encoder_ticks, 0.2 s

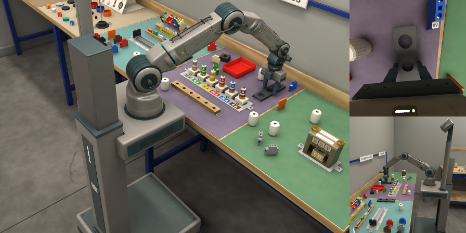R joints 17 58 4 70 -5 51 -12, 683 -160 16, 1 0 -100, 0 -100 0, 51. Torso joints 530. Base. Camera -608 -948 968, 52 59 -62, 77 -64 3
2237,2713,2093,2845,1997,2630,1913,51,530,0,0,2048

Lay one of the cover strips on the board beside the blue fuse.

2237,2691,2095,2849,1997,2647,1910,41,530,0,0,2048
